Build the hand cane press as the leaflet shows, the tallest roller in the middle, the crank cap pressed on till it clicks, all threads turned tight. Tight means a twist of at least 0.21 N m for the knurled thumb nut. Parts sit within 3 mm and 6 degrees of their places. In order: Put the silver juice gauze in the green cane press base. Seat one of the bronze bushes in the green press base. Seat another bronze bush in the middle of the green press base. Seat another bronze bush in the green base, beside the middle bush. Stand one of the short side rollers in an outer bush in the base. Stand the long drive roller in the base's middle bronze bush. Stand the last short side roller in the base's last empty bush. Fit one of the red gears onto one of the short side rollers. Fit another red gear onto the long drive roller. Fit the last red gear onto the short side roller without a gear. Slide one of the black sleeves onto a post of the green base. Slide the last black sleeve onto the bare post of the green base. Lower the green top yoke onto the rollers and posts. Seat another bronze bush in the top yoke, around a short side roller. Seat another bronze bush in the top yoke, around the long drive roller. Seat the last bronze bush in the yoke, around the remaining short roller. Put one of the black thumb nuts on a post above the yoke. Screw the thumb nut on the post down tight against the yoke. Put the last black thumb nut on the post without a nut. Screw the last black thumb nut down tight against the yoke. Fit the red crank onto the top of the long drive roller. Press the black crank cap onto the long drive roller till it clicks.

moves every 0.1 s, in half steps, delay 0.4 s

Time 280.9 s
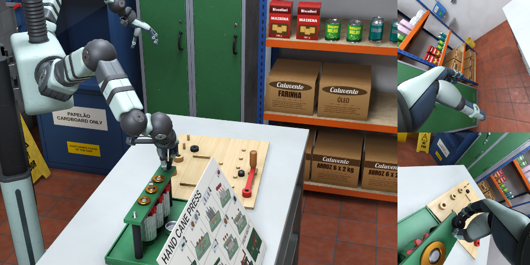C528 R467711605500600499519501598026t512519604i520558606m505558606r492534555e425629613 L437690812499600500407500464080t513510603i518411604m503411605r489410602e351628822

R498496501499612498500t505534485i497483494m500484493
R498496501499612498500t505532486r500500498
R500496500500612500500t505528489i498485495m501487495r500500498e504456580
R498498501500612500500t504523492i499488497m499489496r500500498
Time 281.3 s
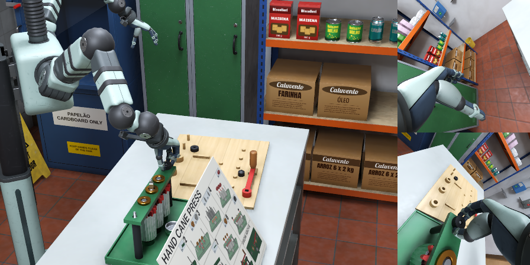C528 R467711604499600500561501579022t512522604i520556605m504556604r492534553e424623618 L437690812499600500407500464080t513510603i518411604m503411605r489410602e351628822

R498498501499610498500t504517495i499491498m499492497r500500498
R497498500499604498500t503512497i499494499m500494499r500500498
R499498498500600500500t503507498i499496499m500496499r500501498e533508621
R499500498500602500500t502505499i499496499m500497499e514506597
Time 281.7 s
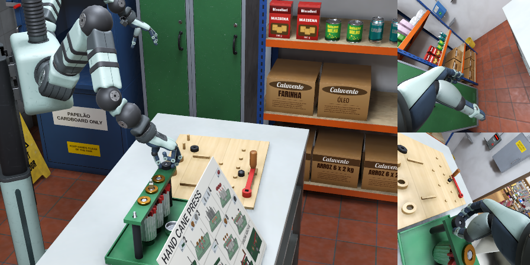C528 R467711604500600500600501508022t511522604i520556605m506556605r492534551e422612632 L437690812499600500407500464080t513510603i518411604m503411605r489410602e351628822

R497500500500606500500t502504499i499497499m500498499e510510575
R496498498502610499500t502507499i499496499m500497499r500501500
R496498498500612500500t502512497i499493498m500494498
R498498497498614501500t502519495i498490497m500491497
